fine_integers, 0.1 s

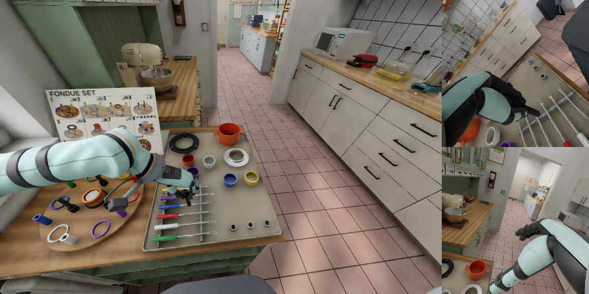R 397 -222 570, 36 42 -84, 92 -33 23, 81, tips 13 -10 103, 18 89 104, 3 90 105. L 352 56 149, 1 -2 -100, -9 100 -2, 4, tips 13 -30 105, 20 -47 106, 5 -46 105. Base. Head -6 36. Camera 148 -10 518, 72 -9 -69, -11 -99 1
39745,-22237,57004,-23183,-17406,-8491,8060,1263,-1035,10330,1783,8901,10427,339,8965,10527,35184,5590,14925,-1353,31269,-365,367,1270,-3016,10456,2019,-4674,10556,517,-4612,10524,0,0,0,-1109,6339

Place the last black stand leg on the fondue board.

39733,-22209,57014,-23203,-17410,-8474,8060,1258,-1031,10331,1785,8895,10429,337,8960,10529,36280,10921,15092,-2169,31214,-223,0,1377,-4112,10119,1843,-3977,10287,515,-4201,10303,-8,5,0,-1107,6344
